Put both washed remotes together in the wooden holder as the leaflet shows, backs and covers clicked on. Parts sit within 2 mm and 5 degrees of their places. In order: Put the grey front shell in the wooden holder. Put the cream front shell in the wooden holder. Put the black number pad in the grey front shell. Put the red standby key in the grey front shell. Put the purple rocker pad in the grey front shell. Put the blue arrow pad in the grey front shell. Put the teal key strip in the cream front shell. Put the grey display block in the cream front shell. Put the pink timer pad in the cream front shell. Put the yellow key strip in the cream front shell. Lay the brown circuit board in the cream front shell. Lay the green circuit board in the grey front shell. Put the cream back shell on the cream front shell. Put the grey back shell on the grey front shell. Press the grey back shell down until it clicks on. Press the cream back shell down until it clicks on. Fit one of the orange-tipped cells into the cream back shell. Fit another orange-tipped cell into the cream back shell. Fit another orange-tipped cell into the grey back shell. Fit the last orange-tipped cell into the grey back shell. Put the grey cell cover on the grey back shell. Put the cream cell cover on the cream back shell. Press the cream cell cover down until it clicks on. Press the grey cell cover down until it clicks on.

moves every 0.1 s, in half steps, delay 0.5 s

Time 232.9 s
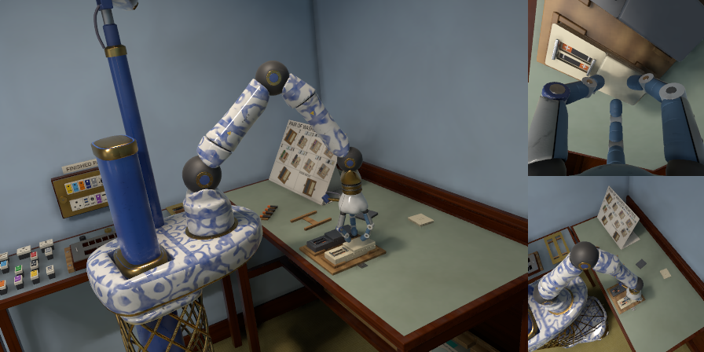C520 R549672567500600500589500545034t500475647i521513646m479512646e499544572

R500486500
hold
hold
hold
Rt500492503i507504503m492504503
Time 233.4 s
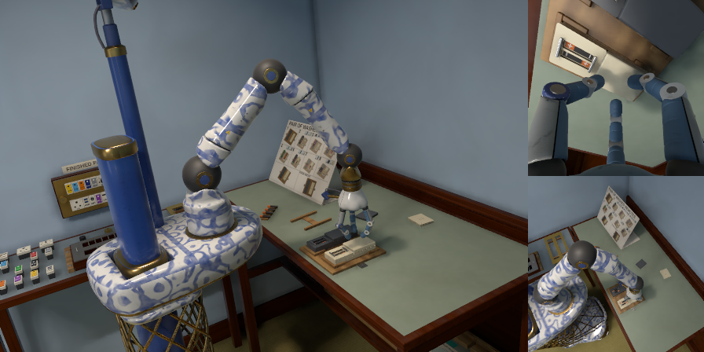C520 R549668567500600500589500545035t500475647i522513646m478512646e496541572

Rt500478505i522513505m477513505
Rt500460504i537521504m461522503
Rt500456499i540523498m460523498
Rt500466495i529516495m472516495
Ri516509495m485509495
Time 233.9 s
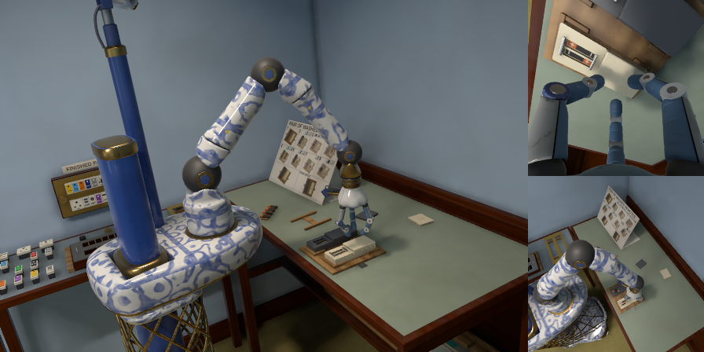C520 R549667567500600500589500545038t500473647i523514647m477513647e496541572

Rt500493497
Rt500497499
hold
R500498500
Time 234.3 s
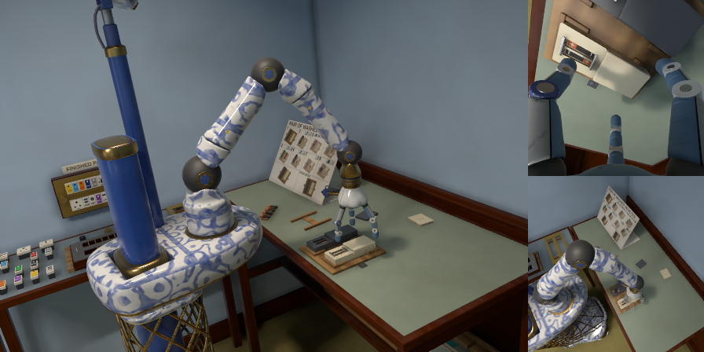C520 R549667567500600500589500545133t500425650i565537649m435537649e496541572

R497488501500498500500
R495482507500496500500t500503500i498499500m503498500
R483486521500492500500t500509500i493496500m508496500
R469494539500488500500t500512500i490494500m511494500
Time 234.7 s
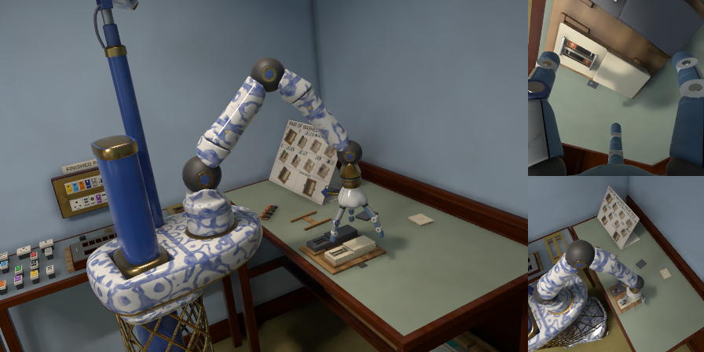C520 R549667567500600500589500545142t500418647i571541647m429541646e496541572

R448500563500484500500t500510500i491495500m510494500
R432504580500480500500t500508499i491495499m510494499
R422506593499478502500t500506500i491495500m510494500
R418506598499476502500t500505499i491495499m510494500
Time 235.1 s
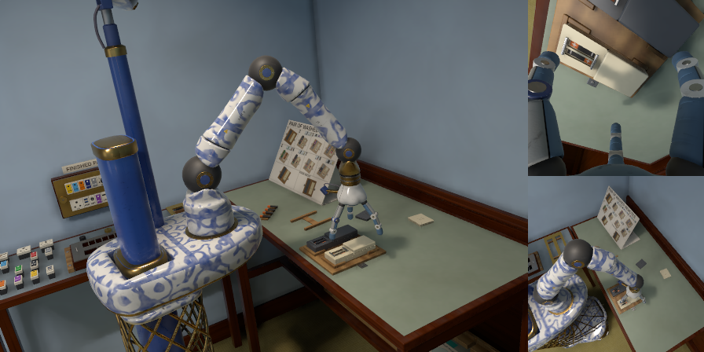C520 R547665569500600500588500548141t500421647i568539647m433539647e494539573

R416506602500476500500t500506500i490495500m511494500
R416506602502476501500t500507500i490495500m511494500
R417506600502476501500t500508500i490494500m511494499
R417506600501476503500t500509500i490494499m510494495
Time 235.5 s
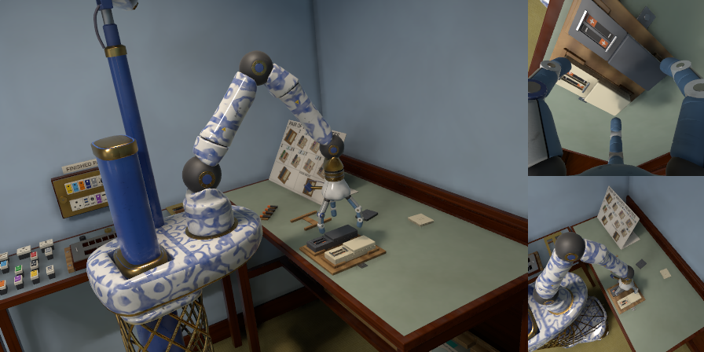C520 R534665584500600500581500559113t500434647i556532647m446531646e486535579

R417506600499476502500t500509500i490494495m510494491e454504552
R416506602500476500500t500509500i490494491m511493488e452506553
R416506602502476501500t500508500i489494488m510494491e455508551
R416506602502476501500t500511494i490494491m510494495e458512548
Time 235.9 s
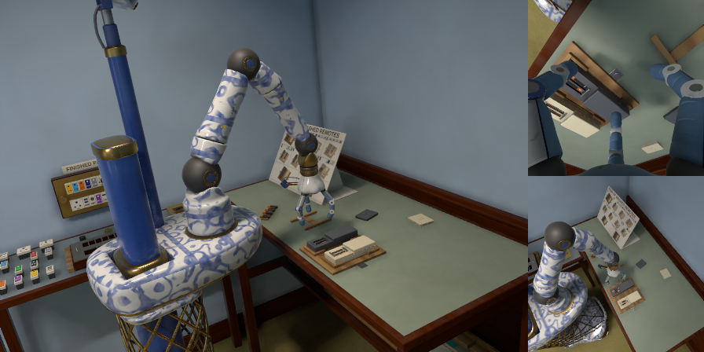C520 R516666606501600500569500573089t500442647i544526647m459524646e477533588

R419508600502476501500t500512490i491494495m509495498e459516546
R420512597502478501500t500512487i492495498
R431522582501480503500t500511491m505497500
R447530564502482501500t500509495i495497499m505497500
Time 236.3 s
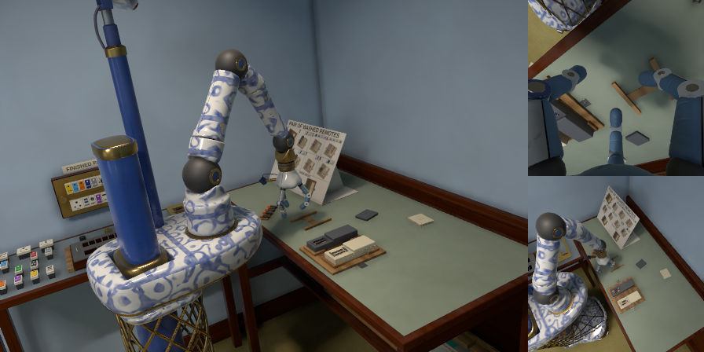C520 R498668628500600499555500584060t500453647i531518638m472516635e467534599

R465532542502486501500t500507499i495497500
R482526523500492500500t500505500
R494514508500496500500t500505500
Rt500506500i498499500
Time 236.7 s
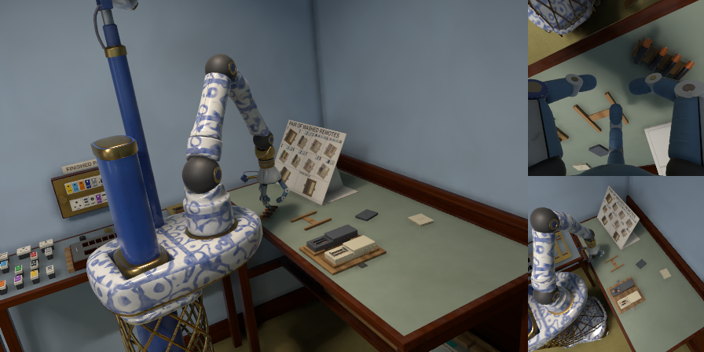C520 R482671648500600499541500591036t500468634i521512633m481511633e459539610

Rt500505500
Rt500501499i498499499m501499499
Rt500502498i496498497m504498497
Rt500502500i500501500m500501500
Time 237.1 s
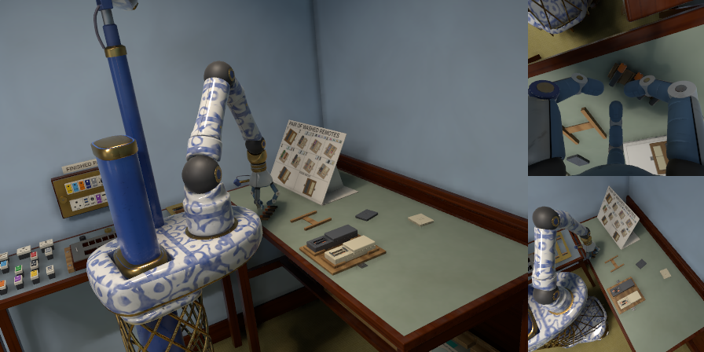C520 R477676654500600499534501594024t500476633i516509633m485509633e457543616

Ri501501501m499501501
hold
R500502500
R499512502
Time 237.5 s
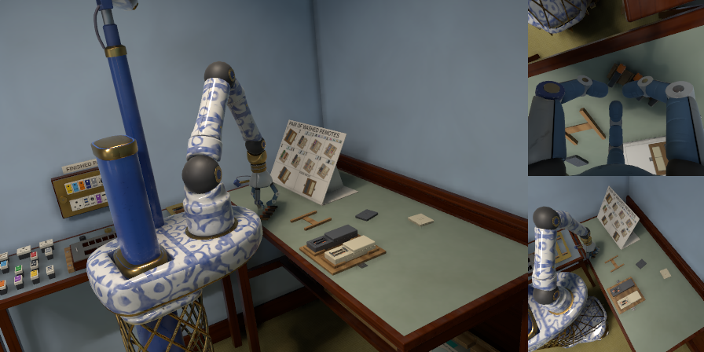C520 R477676654500600500534500594019t500480632i514508632m486508632e457543615

R500524504
R500538506502500501500
R500548506
R501542503
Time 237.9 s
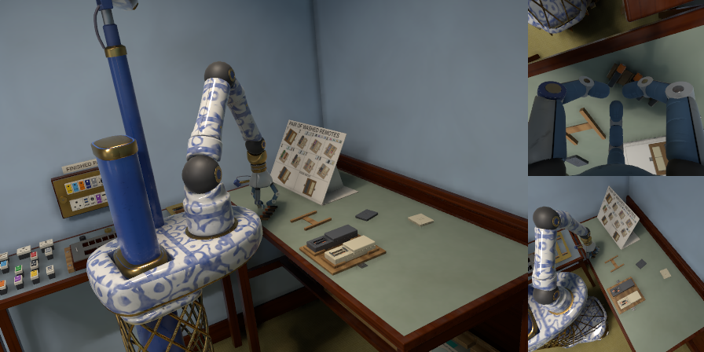C520 R477676654500600500534500594019t500482632i515509633m485509633e457543615

R499528502
R500514500
hold
hold
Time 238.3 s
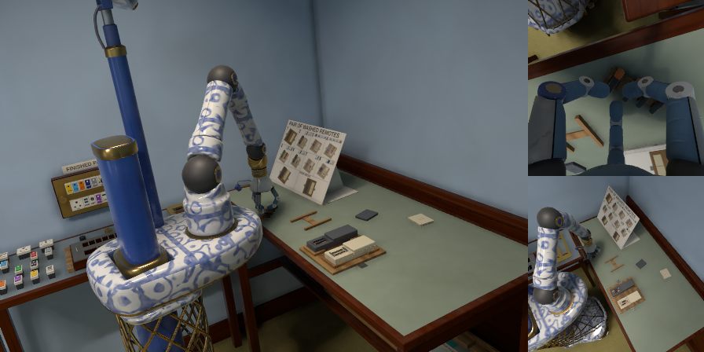C520 R477684655500600500534500594019t500482632i515509633m485509633e460549620

Rt500503500i498498500m502498500
Rt500505500i496497500m504497500
Ri496497500
Rt500499500i495498500m504498500
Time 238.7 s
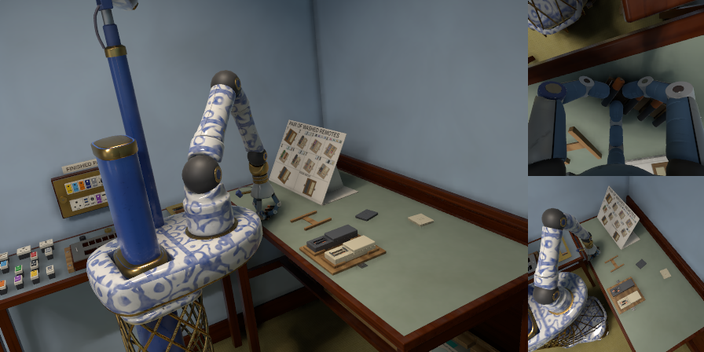C520 R477688655500600500534500594019t500482632i515509633m485509633e461551622

Rt500501499i499499499m501499499
Rt500503498i497498497m503498497
Rt500504498i497498497m503498497
Rt500504498m504497497
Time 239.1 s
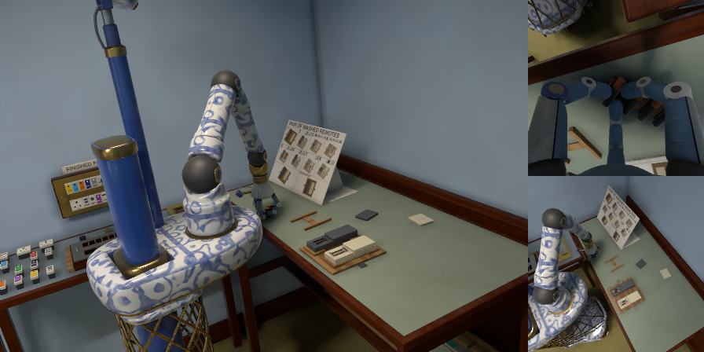C520 R477688655500600500534500594013t500485633i512507633m488507633e461551622

Ri497497498
Rt500504498
Rt500505497i497496497m503496497
R500498500
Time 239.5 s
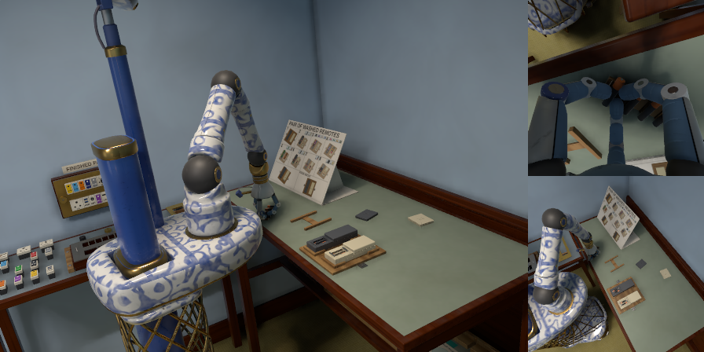C520 R477688655500600500534500594010t500485632i510507632m490507632e461551622

hold
R500496500t500506497i497496497m503496497
R500494500
R500488500
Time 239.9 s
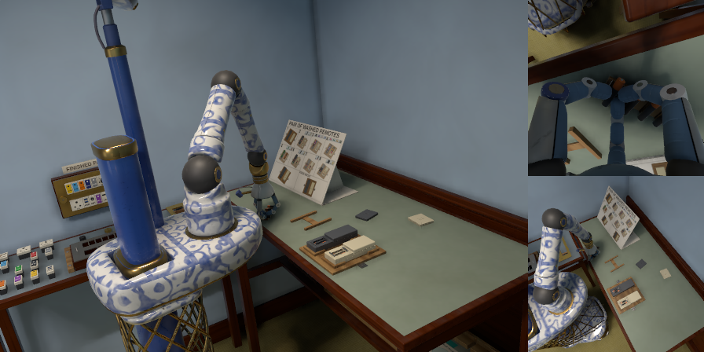C520 R477688655500600500534500594008t500485632i508507631m492507631e461551622

R500482500
R500480500
R500482500
R500488500
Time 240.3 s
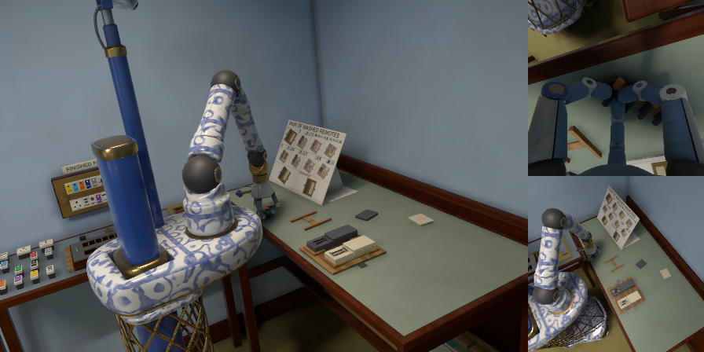C520 R477687655500600500534500594007t500486633i508507631m493507631e461551621

hold
hold
hold
R502486496500498500500
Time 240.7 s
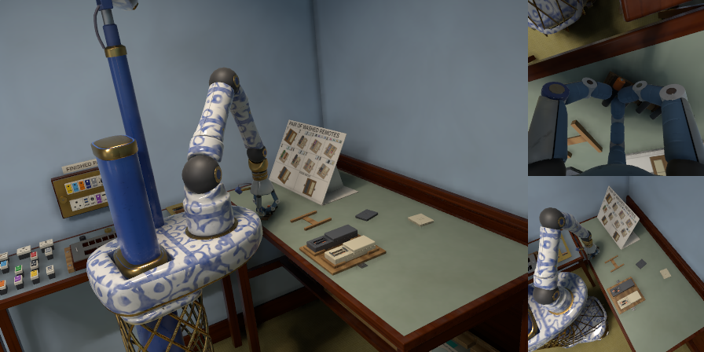C520 R477684655500600501534500594007t500486633i508507631m493507631e460548620

R504468491501496498500
R513448473501492498500
R527438451501484498500
R549454419500478496500
R564478394500474494500
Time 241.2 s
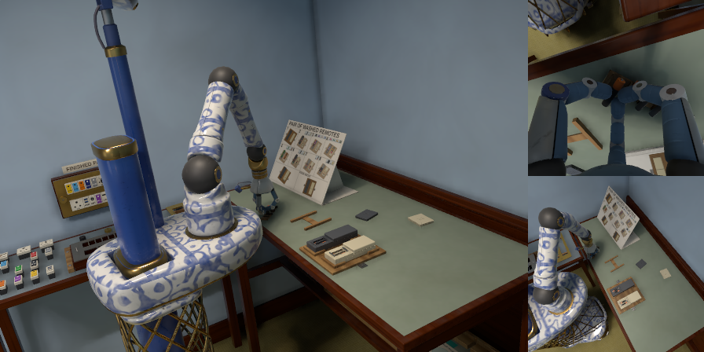C520 R477683655500600500534500594007t500486633i508507631m493507631e459547619

R571494382500472494500
R572498380500472494500
R573498379499472493500
R571500378499472493500
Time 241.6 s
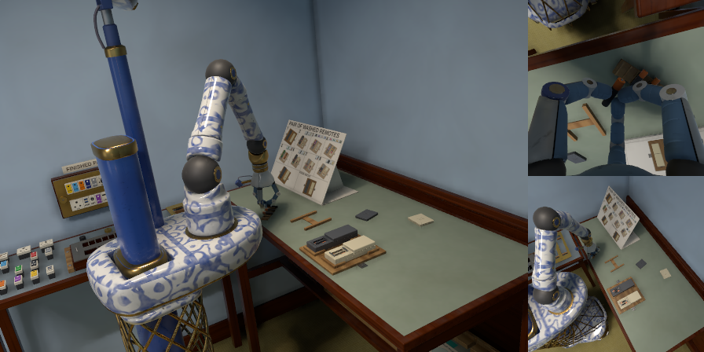C520 R481672648501600502525498597007t500486633i508507631m493507631e461538607

R570500380499474493500
R572500380499474493500
R572500380499472493500
R572500380499472493500
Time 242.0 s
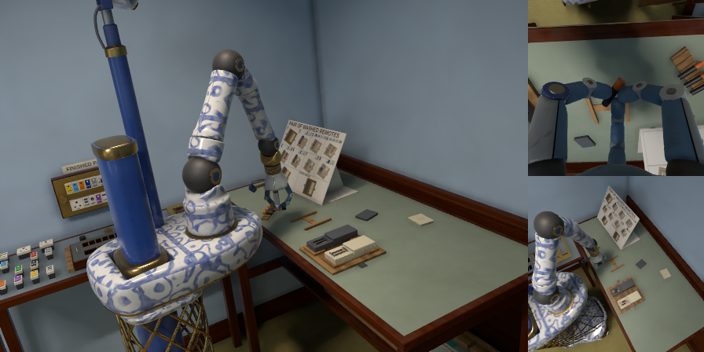C520 R496670623505600504505496600007t500486633i508507631m493507630e471533593

R573500379497474492500
R571502382497474492500
R563512396497476492500
R552522413499478493500
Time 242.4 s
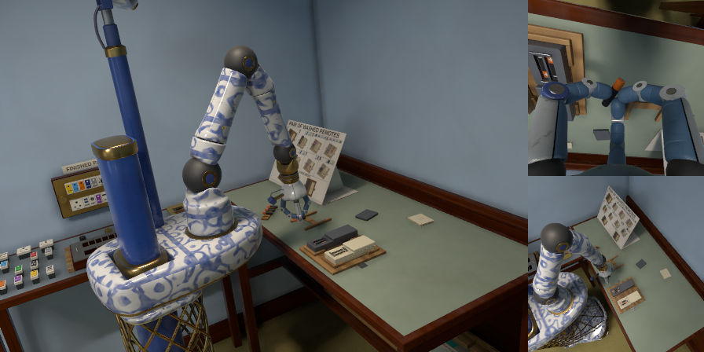C520 R512670598509599505485496599007t500486633i508507631m493507630e482532575

R536526441498484495500
R520522467497490497500
R507512488499496497500
R502504496
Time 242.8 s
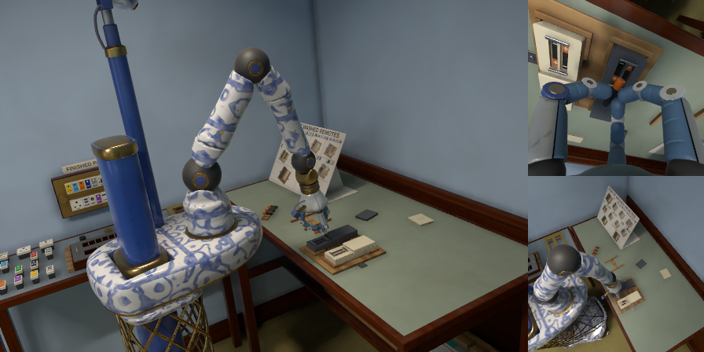C520 R527671573513599507465498594007t500486633i508507631m493507630e489534555

hold
hold
hold
R500504500
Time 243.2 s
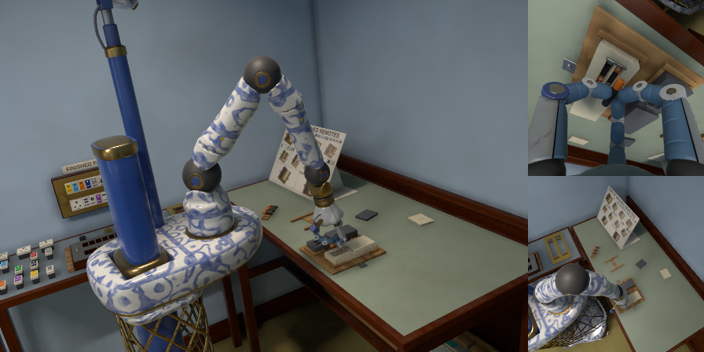C520 R533676562515599507455500589007t500486633i508507631m493507630e493538548

R502508501
R501510503
R499510502501502498500
R499510502
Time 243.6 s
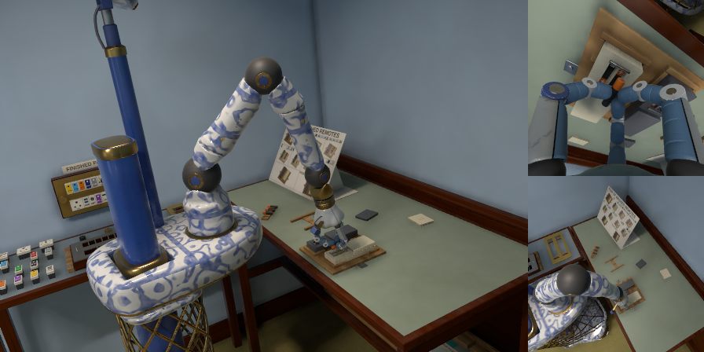C520 R533676562516598508455500589007t500486633i508507631m493507630e493538548

R500510500
R500506500
R498504499
R498504499
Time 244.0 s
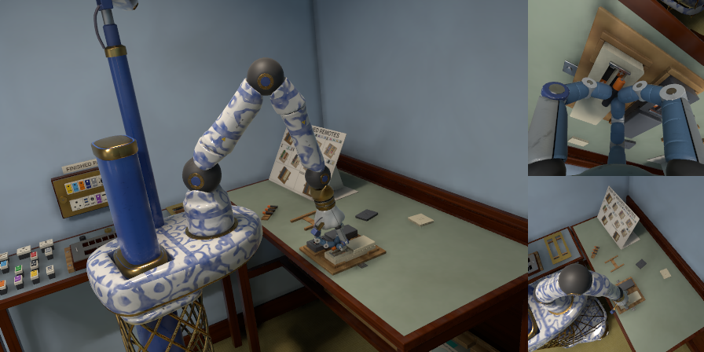C520 R533678562516598508456500590007t500486633i508507631m493507630e495540550

R498504499
R498502499
R496500498
Rt500504497i499497498m501497498
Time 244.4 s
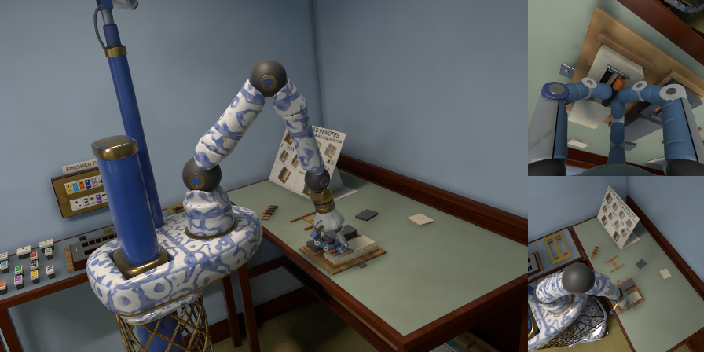C520 R533680562517598508456500590007t500486633i508507631m493507630e496541550

Rt500500499i503499501m496499501
Rt500498500i507501502m493501502
Rt500497500i508502502m492502502
hold
